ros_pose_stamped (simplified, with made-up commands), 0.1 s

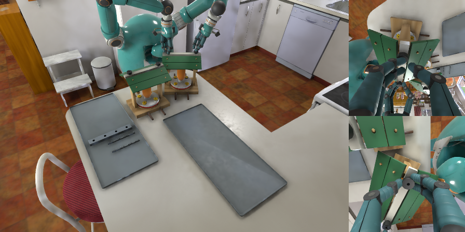R 290 -13 262, 0 0 -100, -99 11 0, 15, tips 0 -16 145, 12 16 146, -12 17 146. L 385 124 281, -20 -37 -91, 89 -46 -1, 4, tips 0 11 146, 12 -10 146, -12 -10 146. Base. Camera 1319 -614 874, -61 39 -69, 53 85 0
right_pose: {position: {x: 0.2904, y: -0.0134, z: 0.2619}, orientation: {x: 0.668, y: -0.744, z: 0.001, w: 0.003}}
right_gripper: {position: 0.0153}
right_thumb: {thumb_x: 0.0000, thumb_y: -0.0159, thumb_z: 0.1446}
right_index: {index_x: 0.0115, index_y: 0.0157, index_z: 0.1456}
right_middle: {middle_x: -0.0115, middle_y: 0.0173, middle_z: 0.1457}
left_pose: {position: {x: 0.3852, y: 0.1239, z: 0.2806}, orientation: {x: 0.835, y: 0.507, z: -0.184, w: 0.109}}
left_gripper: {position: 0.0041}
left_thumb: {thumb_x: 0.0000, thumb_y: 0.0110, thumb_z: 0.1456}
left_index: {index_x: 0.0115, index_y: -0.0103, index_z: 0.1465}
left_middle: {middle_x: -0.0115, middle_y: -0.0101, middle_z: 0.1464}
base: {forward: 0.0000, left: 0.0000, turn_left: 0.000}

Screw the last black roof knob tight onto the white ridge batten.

right_pose: {position: {x: 0.2899, y: -0.0143, z: 0.2599}, orientation: {x: 0.510, y: -0.860, z: 0.005, w: 0.002}}
right_gripper: {position: 0.0007}
right_thumb: {thumb_x: 0.0000, thumb_y: 0.0062, thumb_z: 0.1336}
right_index: {index_x: 0.0115, index_y: -0.0021, index_z: 0.1387}
right_middle: {middle_x: -0.0115, middle_y: -0.0024, middle_z: 0.1378}
left_pose: {position: {x: 0.3857, y: 0.1247, z: 0.2776}, orientation: {x: 0.835, y: 0.507, z: -0.185, w: 0.109}}
left_gripper: {position: 0.0060}
left_thumb: {thumb_x: 0.0000, thumb_y: 0.0110, thumb_z: 0.1448}
left_index: {index_x: 0.0115, index_y: -0.0141, index_z: 0.1480}
left_middle: {middle_x: -0.0115, middle_y: -0.0097, middle_z: 0.1464}
base: {forward: -0.0001, left: 0.0002, turn_left: 0.000}
